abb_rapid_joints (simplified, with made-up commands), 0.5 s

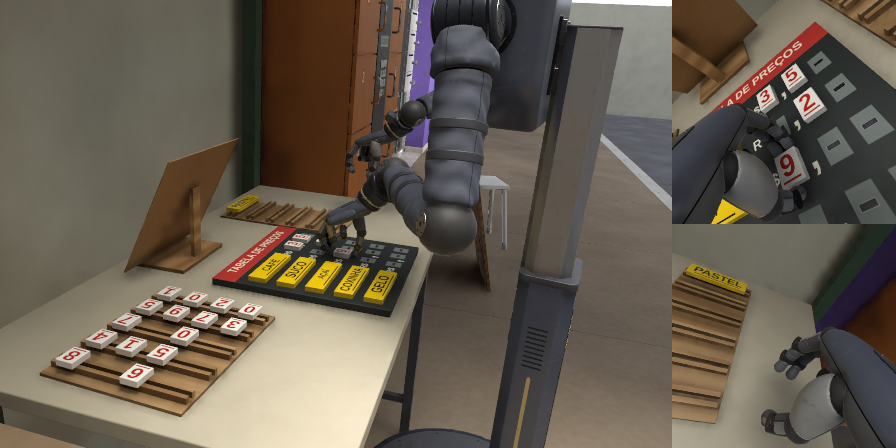R joints 26 74 -63 118 14 -38 84, 460 -298 979, 11 21 -97, 99 -9 10, 43, tips 15 18 125, 24 75 126, 6 76 125, -10 40 66, -22 39 59. L joints -8 21 -50 117 -27 -79 66, 328 84 882, 0 0 -100, -98 -18 0, 41, tips 15 -18 124, 24 -74 125, 6 -74 125, -10 -42 56, -22 -42 51. Torso joints 880. Base. Camera -164 1169 1344, 40 -86 -32, -89 -44 6
T_ROB_R: MoveAbsJ [26.1,73.6,-63.2,117.7,14.5,-37.9,83.8], v10, fine, tool0;
T_ROB_R: g_MoveTo 42.5;
T_ROB_R: Set_thumb [15.4,18.0,124.7];
T_ROB_R: Set_index [24.1,75.5,125.8];
T_ROB_R: Set_middle [6.0,75.6,125.5];
T_ROB_R: Set_ring [-9.6,39.8,66.2];
T_ROB_R: Set_little [-21.5,39.0,59.5];
T_ROB_L: MoveAbsJ [-8.3,21.1,-50.4,117.1,-26.9,-79.4,65.7], v10, fine, tool0;
T_ROB_L: g_MoveTo 40.8;
T_ROB_L: Set_thumb [14.9,-18.1,124.0];
T_ROB_L: Set_index [23.7,-73.7,125.1];
T_ROB_L: Set_middle [6.1,-74.0,125.1];
T_ROB_L: Set_ring [-10.4,-42.0,56.1];
T_ROB_L: Set_little [-21.8,-41.7,50.8];
Set_torso [879.5];
Set_base [0.0,0.0,0.0];

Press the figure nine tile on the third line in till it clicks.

T_ROB_R: MoveAbsJ [26.1,73.6,-63.2,117.7,14.5,-37.9,83.7], v10, fine, tool0;
T_ROB_R: g_MoveTo 42.7;
T_ROB_R: Set_thumb [15.3,18.0,124.6];
T_ROB_R: Set_index [24.0,74.7,125.8];
T_ROB_R: Set_middle [6.0,75.8,125.4];
T_ROB_R: Set_ring [-9.6,39.9,66.3];
T_ROB_R: Set_little [-21.4,39.0,59.5];
T_ROB_L: MoveAbsJ [-7.1,21.3,-50.1,117.9,-30.6,-78.0,65.9], v80, fine, tool0;
T_ROB_L: g_MoveTo 42.0;
T_ROB_L: Set_thumb [15.0,-17.9,124.2];
T_ROB_L: Set_index [23.7,-75.0,125.1];
T_ROB_L: Set_middle [6.1,-75.0,125.1];
T_ROB_L: Set_ring [-10.4,-39.9,63.7];
T_ROB_L: Set_little [-20.9,-39.4,57.4];
Set_base [0.2,0.0,0.0];
